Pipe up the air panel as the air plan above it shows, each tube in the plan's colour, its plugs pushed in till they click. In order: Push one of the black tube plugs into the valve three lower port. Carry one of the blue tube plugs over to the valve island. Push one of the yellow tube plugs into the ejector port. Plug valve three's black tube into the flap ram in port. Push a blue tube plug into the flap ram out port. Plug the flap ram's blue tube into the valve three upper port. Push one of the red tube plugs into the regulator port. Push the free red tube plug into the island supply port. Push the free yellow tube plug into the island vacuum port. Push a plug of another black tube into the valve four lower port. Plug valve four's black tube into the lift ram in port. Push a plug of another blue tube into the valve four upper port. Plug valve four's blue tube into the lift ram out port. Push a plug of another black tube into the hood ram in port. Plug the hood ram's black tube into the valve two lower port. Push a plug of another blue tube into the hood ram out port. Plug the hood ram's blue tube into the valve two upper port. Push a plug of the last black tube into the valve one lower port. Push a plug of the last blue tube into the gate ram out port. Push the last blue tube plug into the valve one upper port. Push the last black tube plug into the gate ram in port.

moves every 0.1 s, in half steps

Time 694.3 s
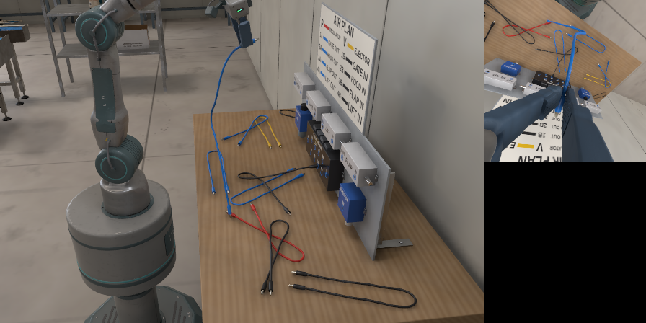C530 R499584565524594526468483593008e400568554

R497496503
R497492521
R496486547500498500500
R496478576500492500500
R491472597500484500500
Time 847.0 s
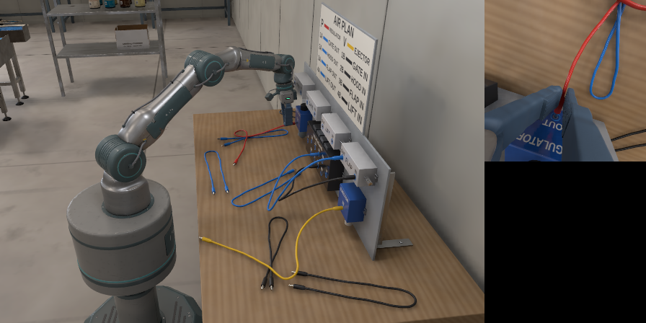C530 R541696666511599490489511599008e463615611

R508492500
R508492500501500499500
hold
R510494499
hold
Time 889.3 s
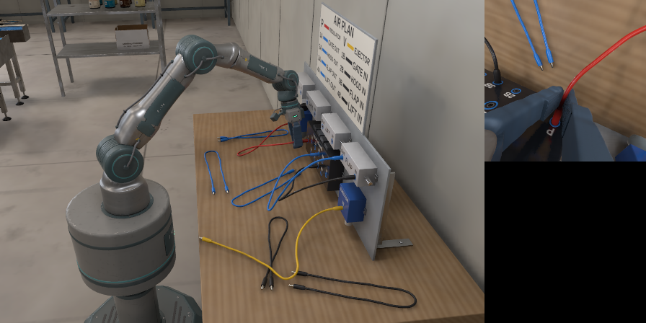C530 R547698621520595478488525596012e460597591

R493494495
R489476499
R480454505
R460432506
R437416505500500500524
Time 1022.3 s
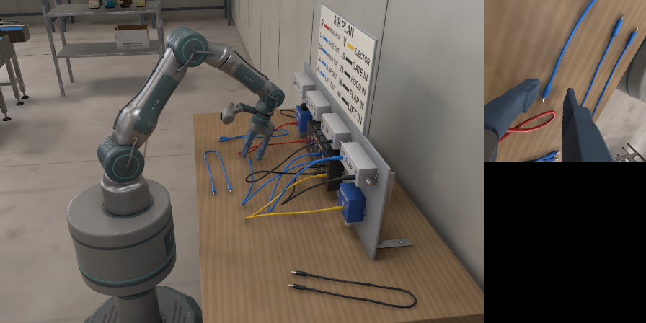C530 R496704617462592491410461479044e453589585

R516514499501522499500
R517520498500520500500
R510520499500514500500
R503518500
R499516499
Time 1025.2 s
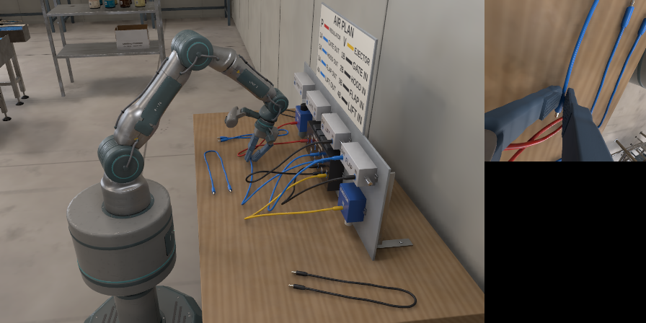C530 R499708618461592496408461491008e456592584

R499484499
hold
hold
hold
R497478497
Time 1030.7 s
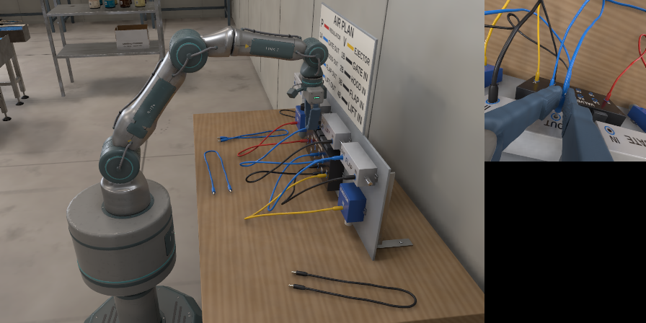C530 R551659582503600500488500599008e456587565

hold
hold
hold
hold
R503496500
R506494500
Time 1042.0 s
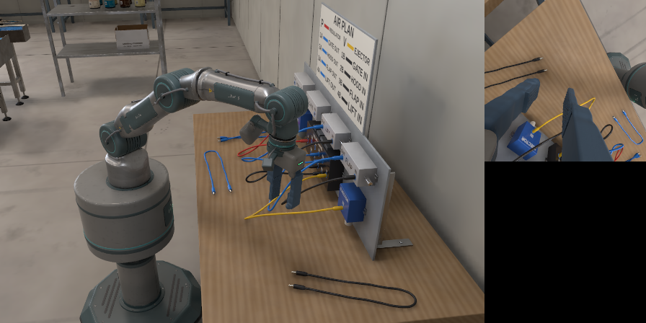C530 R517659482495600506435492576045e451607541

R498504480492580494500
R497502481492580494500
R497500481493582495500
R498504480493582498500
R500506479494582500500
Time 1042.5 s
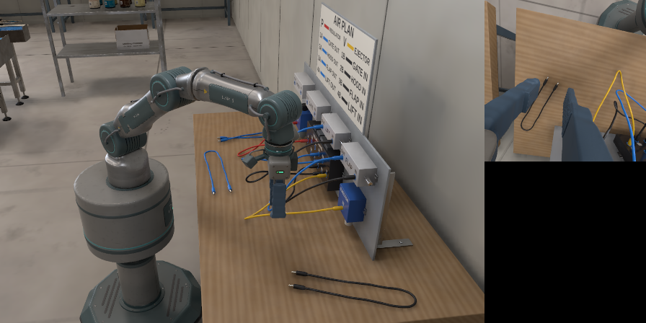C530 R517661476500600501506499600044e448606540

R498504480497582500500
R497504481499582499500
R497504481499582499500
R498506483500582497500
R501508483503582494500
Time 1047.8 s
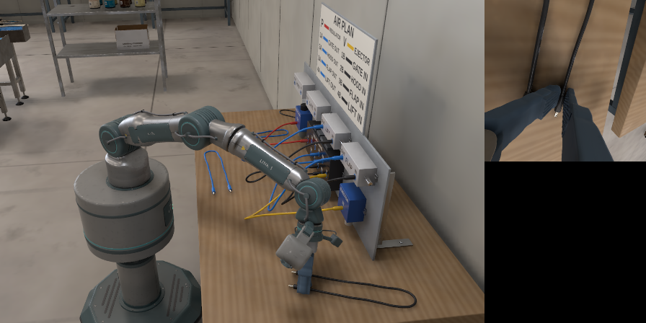C530 R535714456492592462479461410011e466634537

R496514501
hold
R496512501500500500495
hold
hold
hold
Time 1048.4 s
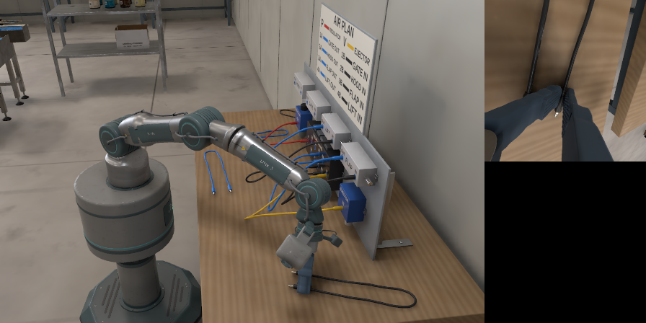C530 R535714456491592462479461410009e466635537

hold
hold
R496508501
R496498501
R496486501
R496472501
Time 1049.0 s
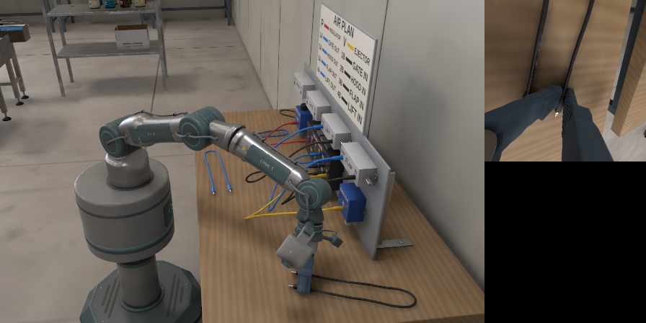C530 R535713455491592462479461410008e466634537

R497460503
R497468503
R499478501
hold
hold
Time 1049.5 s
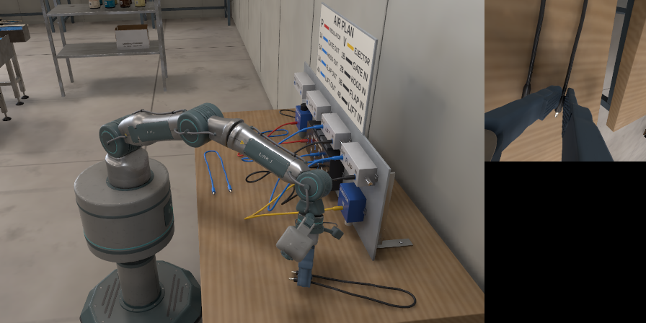C530 R535707455491592462479461410008e465632537

hold
R481494520
R464490541
R446480562
R435474577501498499500
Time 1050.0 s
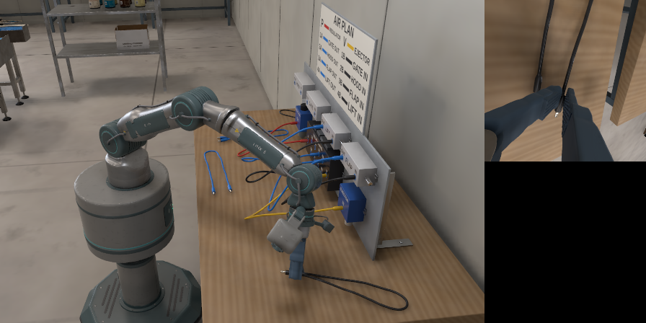C530 R528706463492592462479461410008e460618542

R433456584503490500500
R439440585504478502500
R452424578507460502500
R465412572508446503500
R473410562508436503500
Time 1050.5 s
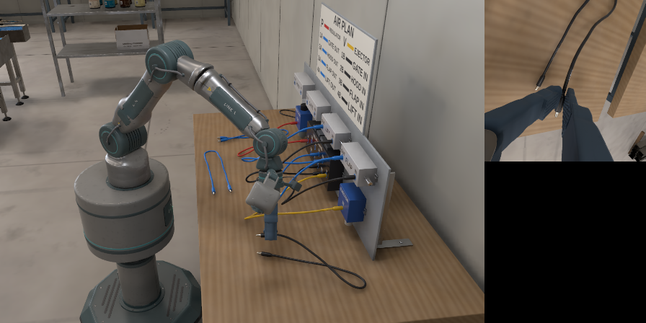C530 R514689484502593464505464407008e442590558

R479414557508428503500
R482422551507426505500
R483428547507426505500
R485432546505426506500
R485434543505426506500
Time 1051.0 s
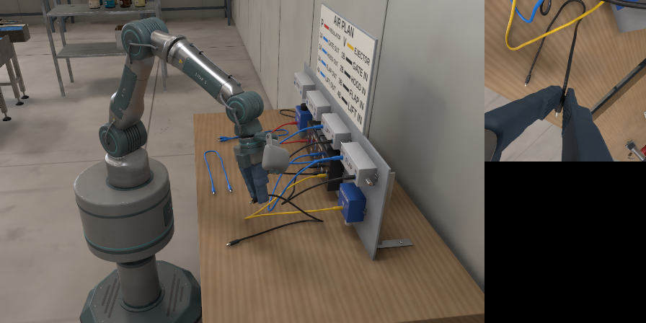C530 R509669497519595476565470430008e425578568

R482438543505428506500
R484440542504428507500
R485438540503426506500
R485440540503426506500
R481442539500426506500
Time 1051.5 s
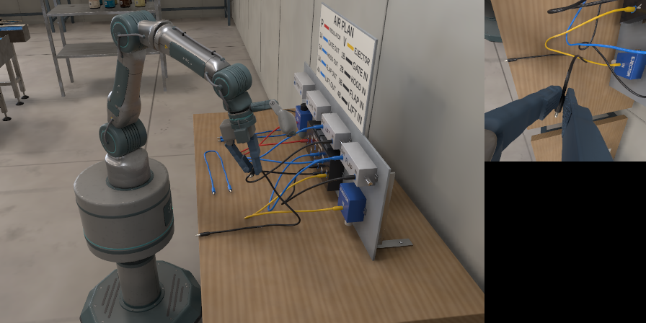C530 R505653508523597494596476487008e418574572

R481442539500426506500
R482442540500428506500
R482442540498428507500
R481440541498426507500
R479440540497426506500
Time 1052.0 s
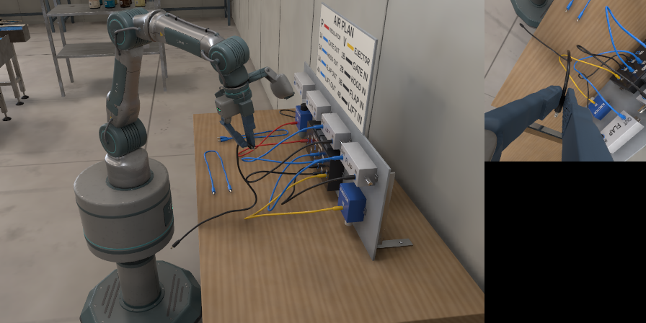C530 R500638518518598506583482553008e415573575

R479438540497426506500
R479434543496426504500
R479432546496428504500
R476428548493428504500
R476422551493428504500
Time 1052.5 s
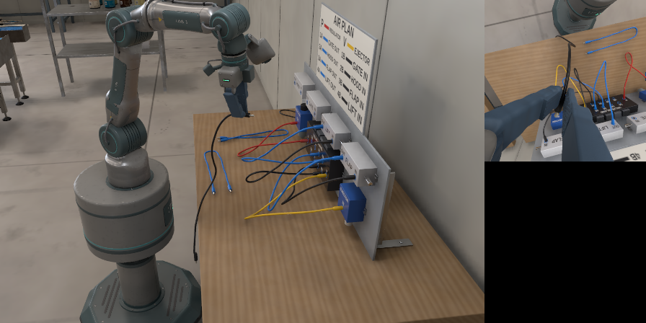C530 R495621530508599510531488594008e414572578

R474414558491428502500
R478414571492436500500
R483418583492448500500
R495440596492466500500
R513470604490482498500
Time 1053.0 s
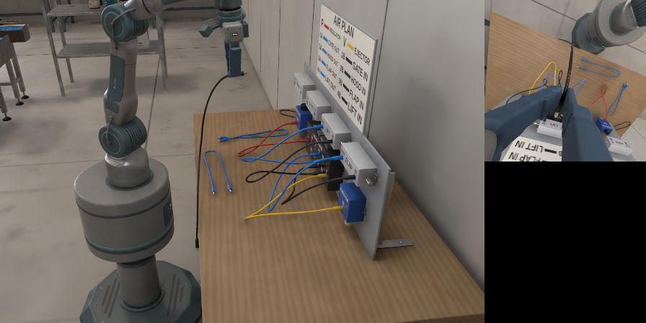C530 R491600549505600504478497598008e409570586

R529510603492496497500
R540544593493504495500
R548570578493506495500
R550582565493506495500
R552590555492506497500
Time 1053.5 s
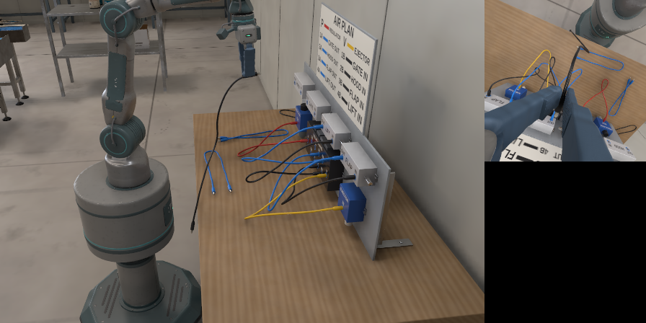C530 R502612573507600495479507597008e406569592

R552594552493506495500
R552594552493506495500
R551592551492506494500
R553594550492506494500
R551594548490506495500
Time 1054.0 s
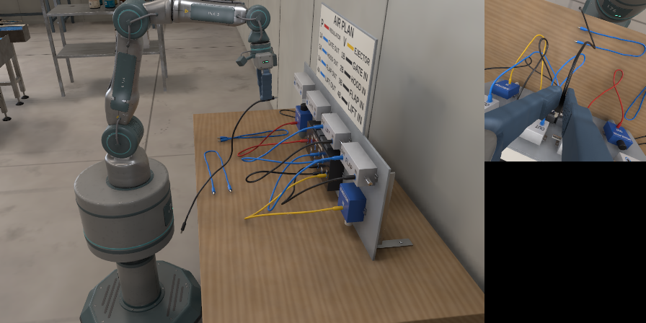C530 R516638587510598486484516597008e414571595

R551594548492506497500
R551596548493504495500
R549598542494504497500
R544602533496504496500
R540608521497502497500
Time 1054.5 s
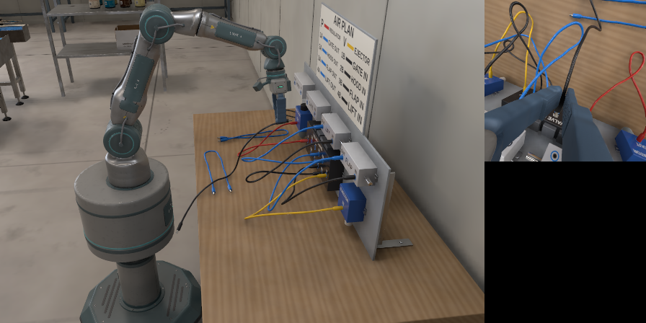C530 R529664599511597478489523597008e431576601

R534610507497502497500
R529610496
R525604489
R526588487
R530568489
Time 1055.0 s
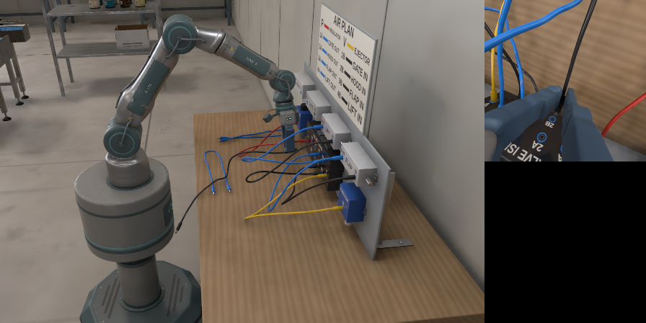C530 R538693599512596476490525596008e447585603

R529544493
R523526496
R513512496
hold
R500498497
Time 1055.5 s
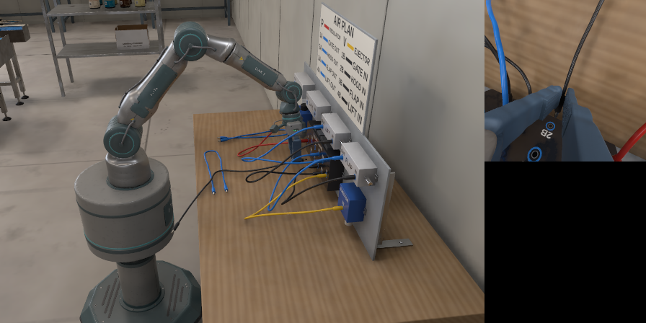C530 R543700598512597477490525596008e454590603

hold
hold
hold
hold
hold
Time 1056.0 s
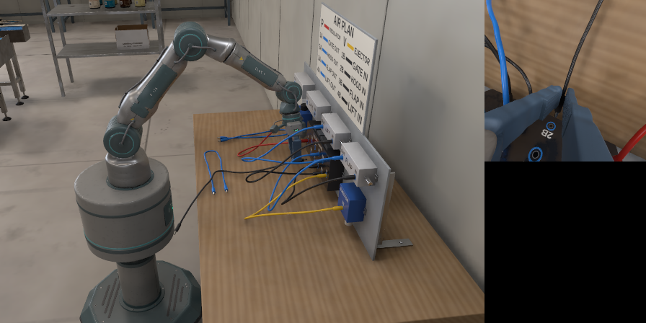C530 R543700597512596477490525596008e454590603

hold
R499498499
hold
hold
hold
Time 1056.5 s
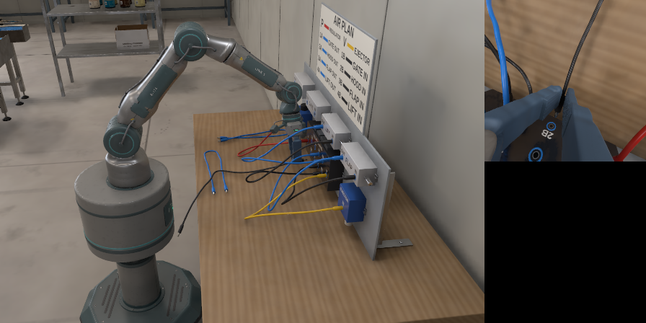C530 R543700597512596477490525596008e454590602

R499496499
R501494499
R506492500
R508492500
R507494499
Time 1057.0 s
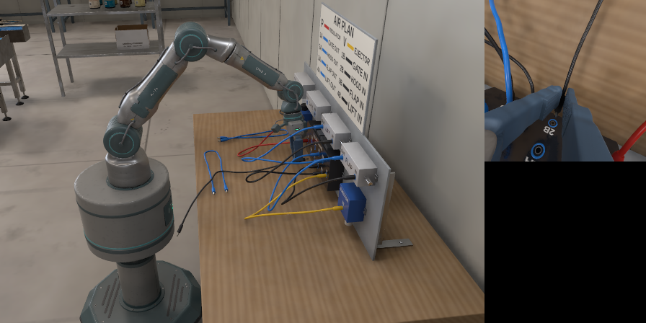C530 R545699597512596477490525596008e454590602

R507494499
R508492500
R508490500
R507492499
R506496497
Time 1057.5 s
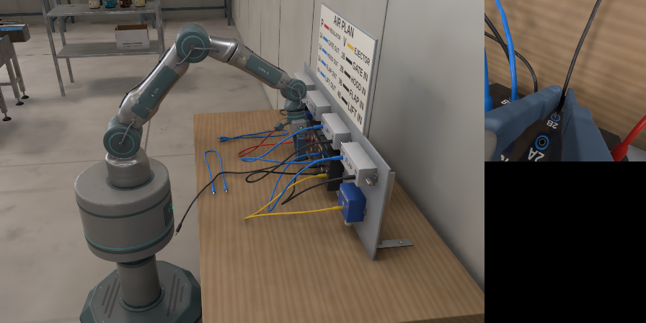C530 R547698597512596477490525596008e456591602

R504498499
R501500501
R500502500
R501502499
R501502499
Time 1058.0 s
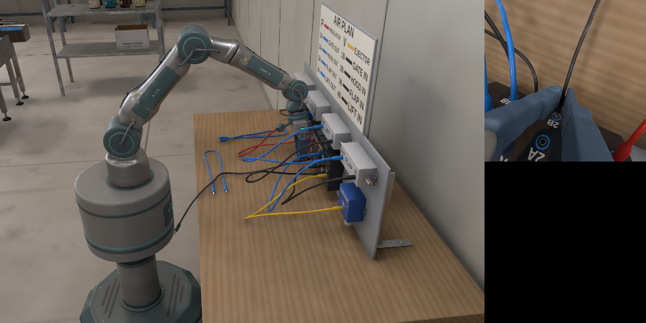C530 R549699597512596477490525596008e457592602

R503500500
R503500500
R501500499
R501502499
hold
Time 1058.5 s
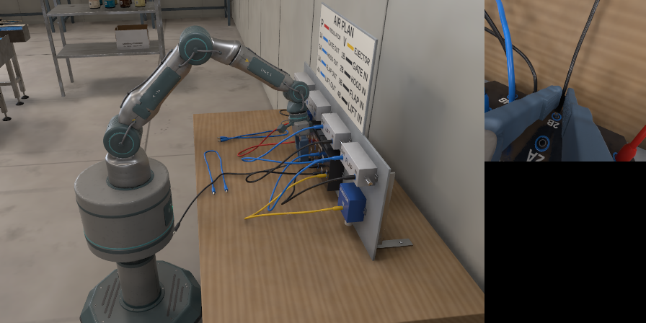C530 R550700597512596477490525596008e458593602

R501500501
R503500500
R503502500
R497498500
hold
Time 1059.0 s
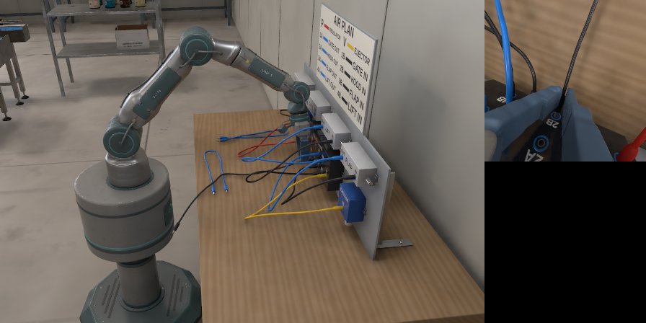C530 R550700597512596477490525596008e458594603

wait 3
R499498499
hold
R501496499
R504494499
R507494499
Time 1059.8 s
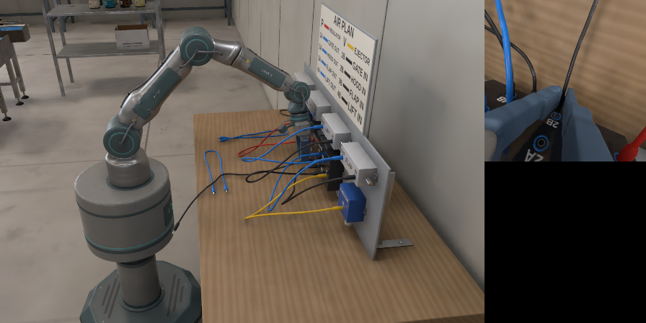C530 R550700597512597477490525596008e458594603

R508494500500500500500
R508494500
R511492501
hold
hold
R503494500
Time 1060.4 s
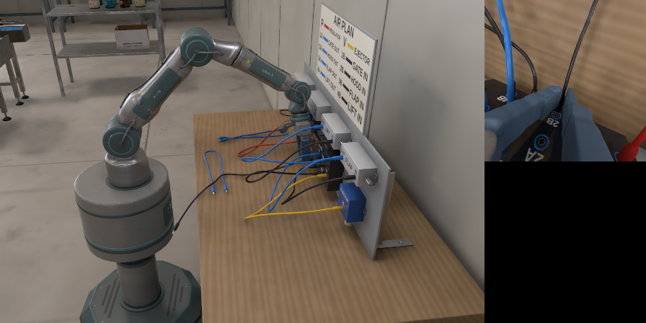C530 R551700597512597477489525596008e459595603

R496496501
R489496499
R482496498
R476494497
R479494497
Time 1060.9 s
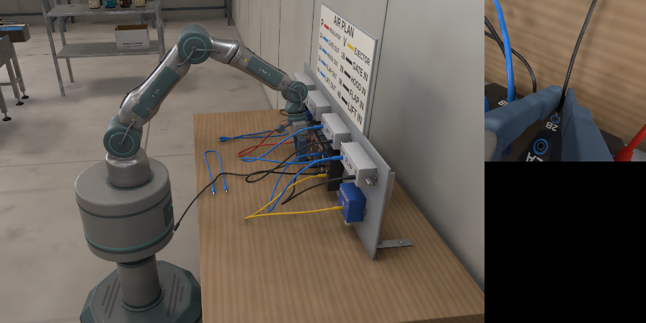C530 R547700597512597477490525596008e457592602

R486496499
R492496500
hold
hold
hold
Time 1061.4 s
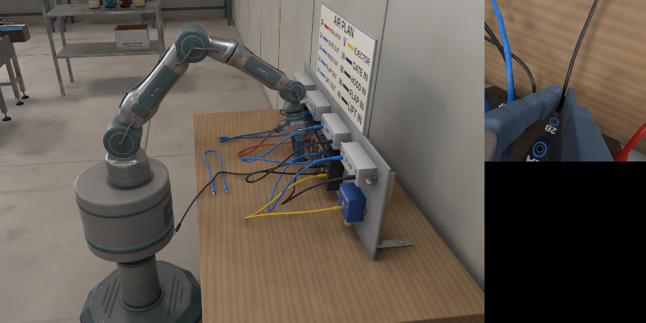C530 R546700597512597477490525596008e455591602

hold
R500496500
R503494500
R504492502
R504492502
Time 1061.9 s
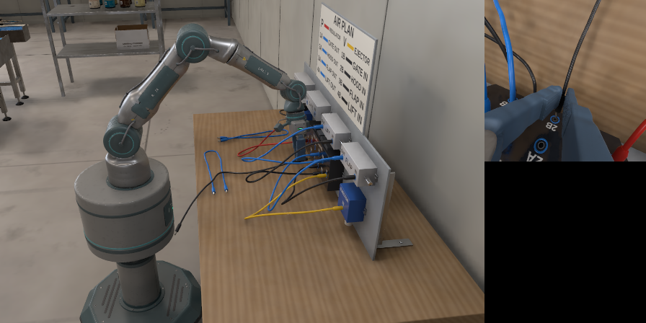C530 R547699597512597477490525596008e456591602

R504496502
R503500500
R501502499
R501500499
R501500499
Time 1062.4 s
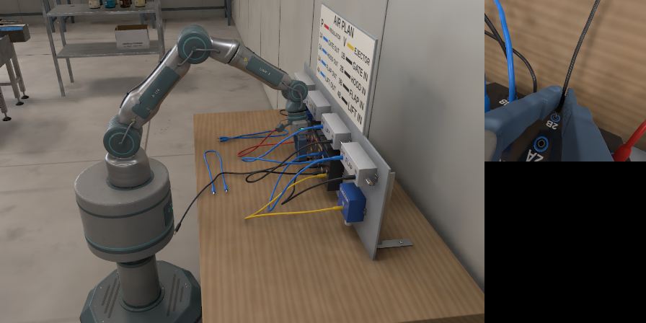C530 R548699597512597477490525596008e456592603

R501502499
R503502500
R503500500
R500500500
R501500499
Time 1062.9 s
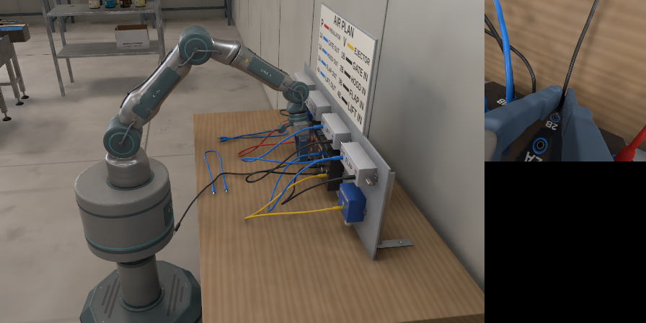C530 R549700597512597477490525596008e458593603

R501500499
R503502500
hold
R503500500
R503500500
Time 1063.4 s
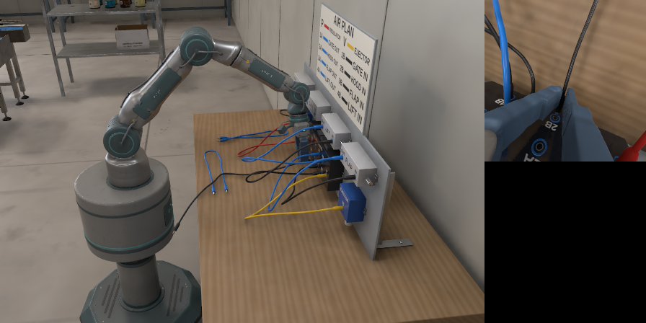C530 R550701597512597477490525596008e458594603

R499498499
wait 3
R499496501
hold
R500496500
R503494500
R506494500
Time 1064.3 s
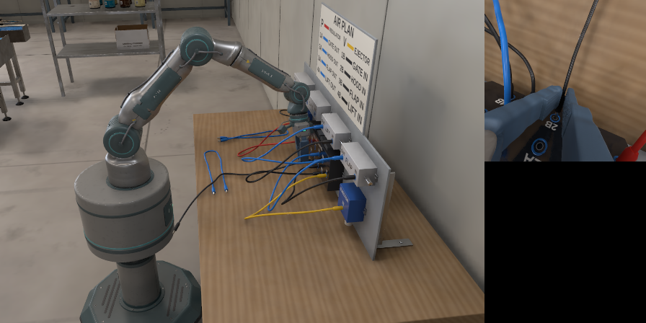C530 R550701597511597477490525596008e459594603

R508494500
R511494501
R514492501
hold
hold
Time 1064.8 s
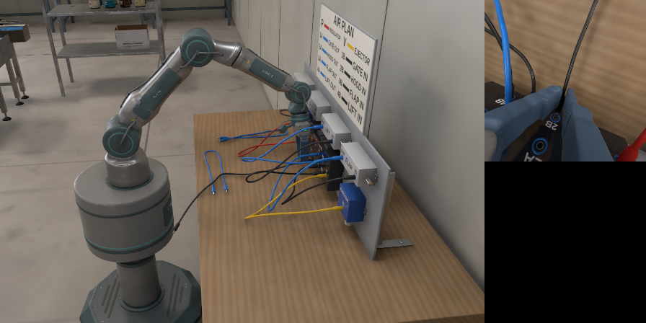C530 R550701597510597477490524596008e459595603

R507494502
R500494500
R492494500
R486494499
R480494499
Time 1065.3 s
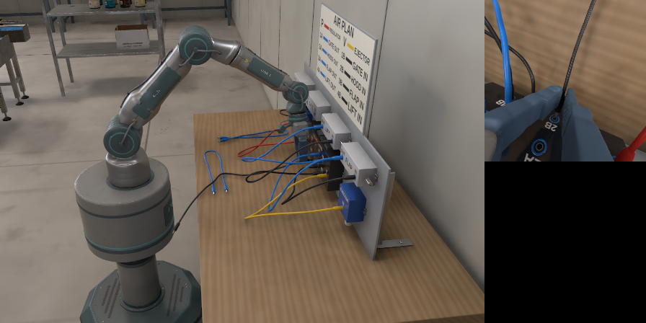C530 R548700597512597477490525596008e457593603

R479494497
R482496498
hold
R496498498
hold
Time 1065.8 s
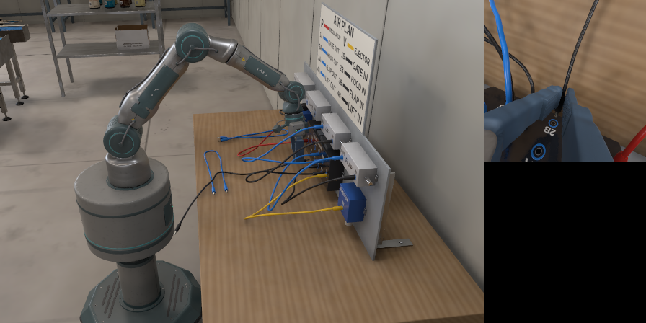C530 R545700597512597477490525596008e455591602

R497496500
hold
hold
hold
hold
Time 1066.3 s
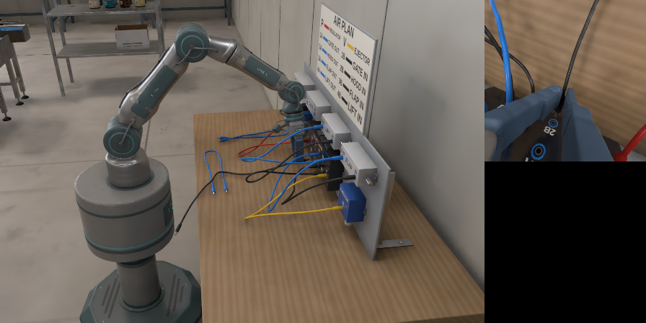C530 R545700597512597477490525596008e455591602

R500494500
R503492500
R506490500
R506490500
R506488500
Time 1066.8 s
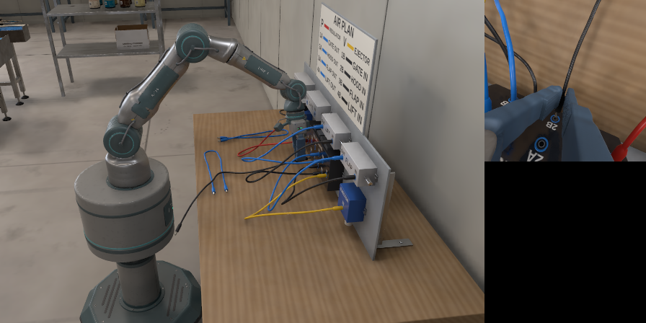C530 R547698597512597477490525596008e455591602

R504488502
R504494502
R503500500
R501502499
R501500499
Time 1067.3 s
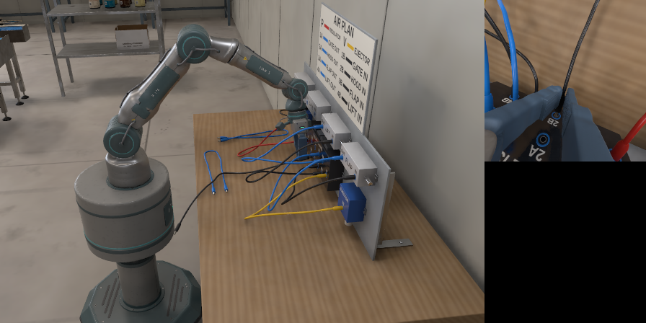C530 R548698597512597477490525596008e456592603

R501500499
R503502500
R503502500
hold
R501500499
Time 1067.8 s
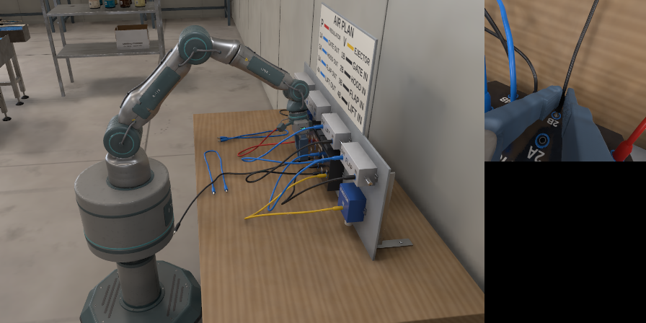C530 R549699597512597477490525596008e457593603

R501500499
R503502500
hold
R497498500
hold
hold
